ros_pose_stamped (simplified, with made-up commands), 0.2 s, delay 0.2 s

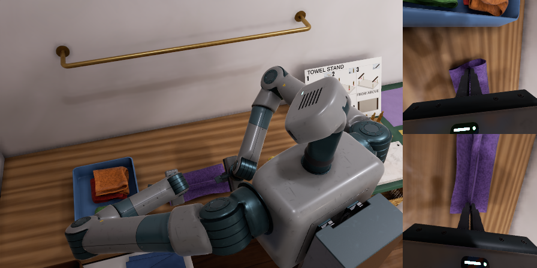R 472 -44 841, 52 -3 -85, 82 -24 51, 5. L 531 163 840, 50 -15 -86, 82 -25 52, 4. Base. Camera -268 512 2099, 58 -36 -73, -52 -85 0
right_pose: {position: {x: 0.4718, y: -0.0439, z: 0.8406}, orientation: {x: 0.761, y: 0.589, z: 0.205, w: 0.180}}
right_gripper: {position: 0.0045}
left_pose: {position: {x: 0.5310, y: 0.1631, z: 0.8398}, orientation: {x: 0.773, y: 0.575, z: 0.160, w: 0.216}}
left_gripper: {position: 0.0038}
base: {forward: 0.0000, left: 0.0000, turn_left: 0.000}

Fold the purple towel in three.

right_pose: {position: {x: 0.4722, y: -0.0440, z: 0.8410}, orientation: {x: 0.761, y: 0.589, z: 0.205, w: 0.180}}
right_gripper: {position: 0.0345}
left_pose: {position: {x: 0.5321, y: 0.1633, z: 0.8408}, orientation: {x: 0.773, y: 0.575, z: 0.159, w: 0.216}}
left_gripper: {position: 0.0338}
base: {forward: -0.0001, left: 0.0000, turn_left: 0.000}
